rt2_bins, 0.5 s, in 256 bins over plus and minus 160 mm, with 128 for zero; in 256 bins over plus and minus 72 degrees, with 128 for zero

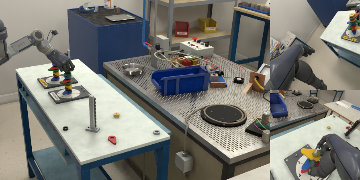R 545 -435 147, 33 -23 -92, -57 -82 0, 19, tips 17 23 107, 17 69 108, 6 45 66, -10 41 59, -22 41 53. L 492 -49 342, 0 0 -100, -100 0 0, 96, tips 15 12 123, 21 -106 124, 4 -106 125, -13 -107 122, -28 -104 102. Base. Camera -1335 -691 886, 91 -5 -41, -5 -100 2

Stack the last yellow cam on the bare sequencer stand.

0 128 128 122 128 128 128 216 128 128 128 128 128 128 128 128 128 128 128 128 128 128 128 128 128 128 128 128 128 0 128 128 128 128 128 128 128 128 128 128 128 128 128 128 128 128 128 128
